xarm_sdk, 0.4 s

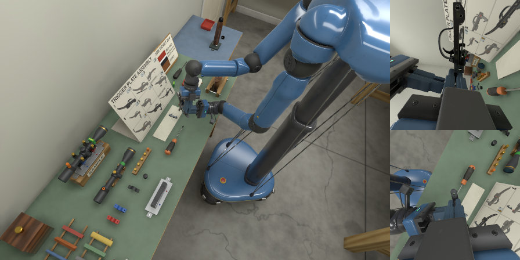R 434 199 211, -9 31 -95, 77 62 13, 5. L 452 182 173, 77 63 13, 1 19 -98, 7. Base. Camera 213 897 1150, 12 -54 -84, -91 -39 12
right.set_servo_cartesian([434.2, 199.4, 210.6, 172.4, -17.2, 131.1])
right.set_gripper_position(48)
left.set_servo_cartesian([452.4, 181.9, 172.9, -82.6, 8.0, -49.8])
left.set_gripper_position(67)
base.move(0.0, 0.0, 0.0)

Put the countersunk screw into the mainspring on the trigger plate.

right.set_servo_cartesian([434.4, 200.5, 202.1, 172.4, -17.2, 131.5])
right.set_gripper_position(56)
left.set_servo_cartesian([452.6, 181.6, 173.4, -82.5, 7.8, -49.8])
left.set_gripper_position(0)
base.move(0.1, 0.0, 0.0)
